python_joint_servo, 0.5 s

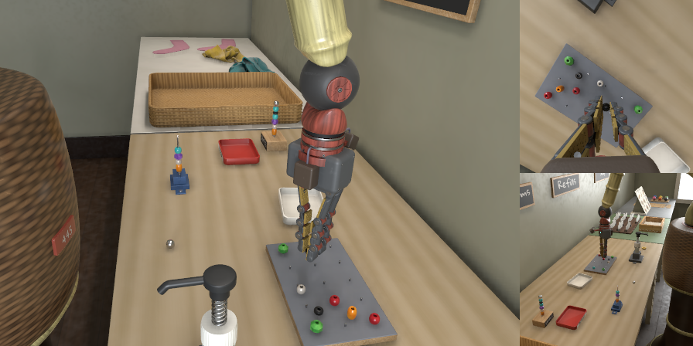R joints -13 38 34 91 -1 17 141, 556 119 91, 1 0 -100, -80 60 -1, 13. Torso joints 410. Camera 471 -476 531, -1 88 -47, 100 4 5
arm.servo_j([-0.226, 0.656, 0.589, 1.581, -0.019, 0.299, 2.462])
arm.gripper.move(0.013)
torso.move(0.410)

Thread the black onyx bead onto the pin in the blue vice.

arm.servo_j([-0.445, 0.526, 0.623, 1.718, -0.018, 0.266, 2.356])
arm.gripper.move(0.000)
